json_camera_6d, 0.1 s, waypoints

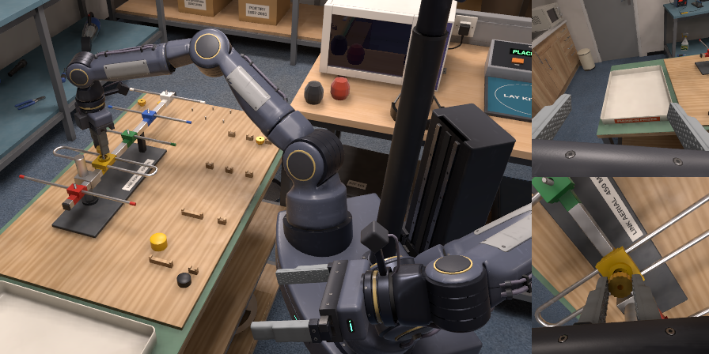R -434 -80 1392, -1 78 62, 67 47 -58, 26. L 12 161 683, -94 12 33, 27 -37 89, 110. Base. Camera 972, 1 -78 -62
{"right": {"position": [-0.434, -0.080, 1.392], "rotation": [0.746, -0.411, 0.525, 0.666, 0.468, -0.580], "gripper": 0.026}, "left": {"position": [0.012, 0.161, 0.683], "rotation": [-0.229, -0.923, -0.309, 0.266, -0.365, 0.892], "gripper": 0.110}, "base": [0.000, 0.000, 0.000]}

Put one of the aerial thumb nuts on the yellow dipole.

{"right": {"position": [-0.435, -0.068, 1.402], "rotation": [0.751, -0.407, 0.520, 0.660, 0.473, -0.583], "gripper": 0.000}, "left": {"position": [0.011, 0.161, 0.683], "rotation": [-0.228, -0.923, -0.310, 0.266, -0.365, 0.892], "gripper": 0.110}, "base": [0.000, 0.000, 0.000]}
